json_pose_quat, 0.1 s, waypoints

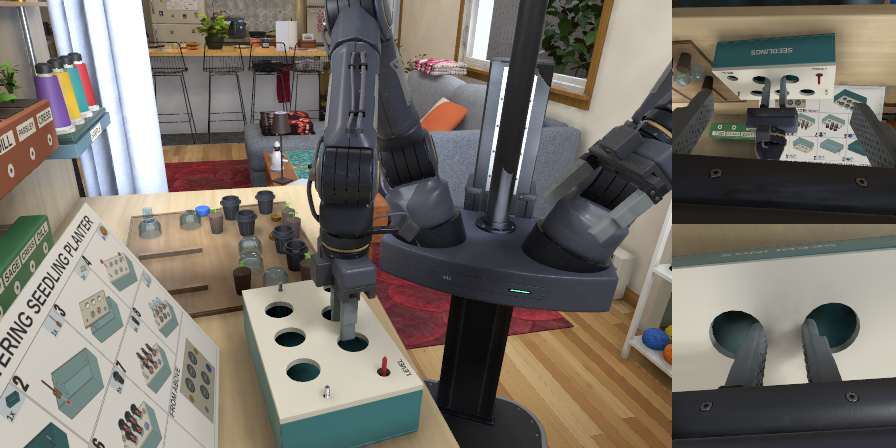R 498 -194 948, 0 0 -100, 78 62 0, 27. L 386 88 1123, 28 -62 -73, 91 40 0, 110. Base. Camera 1045 -21 1364, -86 -29 -41, -33 94 2
{"right": {"position": [0.498, -0.194, 0.948], "rotation": [0.001, 0.436, 0.900, -0.001], "gripper": 0.027}, "left": {"position": [0.386, 0.088, 1.123], "rotation": [0.306, 0.509, 0.780, -0.198], "gripper": 0.110}, "base": [0.000, 0.000, 0.000]}

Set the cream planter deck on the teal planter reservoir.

{"right": {"position": [0.498, -0.194, 0.949], "rotation": [0.004, 0.432, 0.902, -0.002], "gripper": 0.046}, "left": {"position": [0.386, 0.087, 1.123], "rotation": [0.305, 0.509, 0.780, -0.198]}}
